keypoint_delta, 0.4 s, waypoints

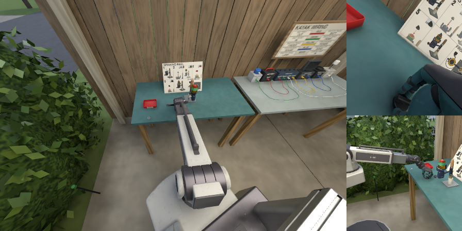R 28 811 757, 0 100 0, 1 0 100, 25, tips 15 27 121, 24 66 123, 6 67 123, -8 29 64, -17 31 56. Base. Camera 826, 0 77 64, 100 0 0

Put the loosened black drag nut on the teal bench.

R500499500500500497500499506t500499500i500501500m500501500r500501500l501500500 B500500500
